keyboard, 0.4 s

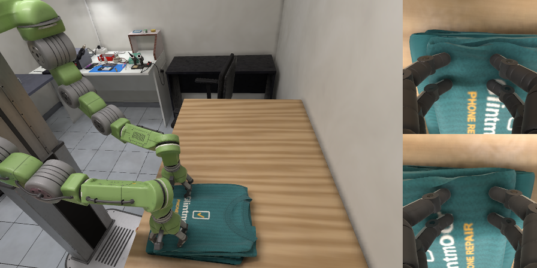R -155 746 349, 0 100 0, -100 0 7, 45, tips 18 -30 147, 18 31 147, -18 31 147, -18 -30 146. L -144 746 538, 1 100 0, 100 -1 -8, 46, tips 18 31 147, 18 -31 147, -18 -31 147, -18 31 147. Base. Camera 809, -4 64 77, 100 7 0

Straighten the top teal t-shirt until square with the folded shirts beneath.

R> a6 w2 e1 z2 L> a5 r1 w1 z4 thumb 0 0 -1 ring 0 -1 -1
